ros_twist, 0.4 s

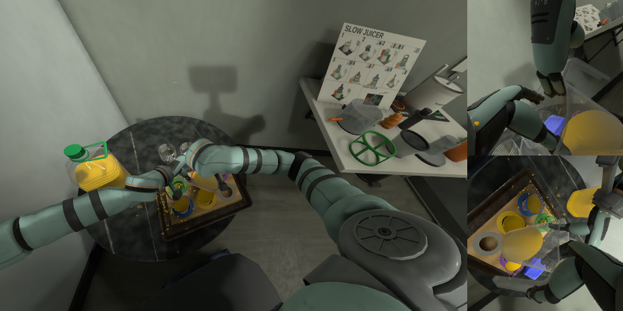R 486 -175 682, 21 -72 -66, 43 68 -60, 44, tips 13 11 105, 17 67 106, 4 69 106. L 521 -109 636, -1 -52 -86, -76 56 -33, 81, tips 11 7 104, 17 -91 103, 3 -94 103. Base. Head -29 39. Camera 246 -42 1171, 42 -37 -83, -45 -88 17

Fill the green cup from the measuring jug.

right_twist: {linear: {x: 0.012, y: 0.025, z: 0.007}, angular: {x: -0.29, y: 0.15, z: 0.00}}
right_gripper: {position: 0.030}
right_thumb: {thumb_x: 0.000, thumb_y: 0.000, thumb_z: 0.000}
right_index: {index_x: 0.000, index_y: 0.000, index_z: 0.000}
right_middle: {middle_x: 0.000, middle_y: 0.000, middle_z: 0.000}
left_twist: {linear: {x: 0.006, y: 0.008, z: -0.015}, angular: {x: -0.29, y: 0.16, z: 0.00}}
left_gripper: {position: 0.080}
left_thumb: {thumb_x: 0.000, thumb_y: 0.000, thumb_z: 0.000}
left_index: {index_x: 0.000, index_y: 0.000, index_z: 0.000}
left_middle: {middle_x: 0.000, middle_y: 0.000, middle_z: 0.000}
cmd_vel: {linear: {x: 0.000, y: 0.000}, angular: {z: 0.000}}
head: {pan: 0.00, tilt: 0.00}
